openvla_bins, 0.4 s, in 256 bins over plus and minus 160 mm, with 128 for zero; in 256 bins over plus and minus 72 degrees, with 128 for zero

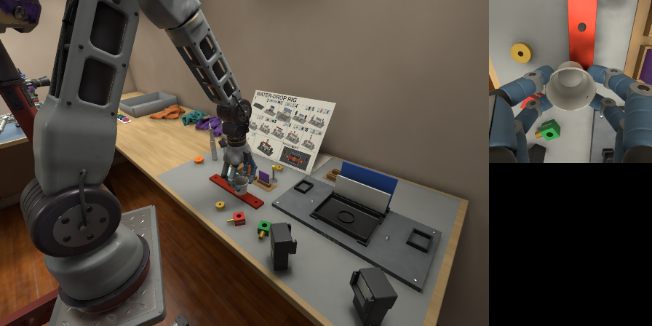R -14 65 761, 6 85 52, 72 -40 57, 36, tips 19 -26 146, 18 26 146, -18 26 146, -18 -27 146. Base. Camera 1291, -6 -85 -52

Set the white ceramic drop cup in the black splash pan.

208 134 96 128 128 128 43 128 128 128 128 128 128 128 128 128 128 128 128 128 128 128
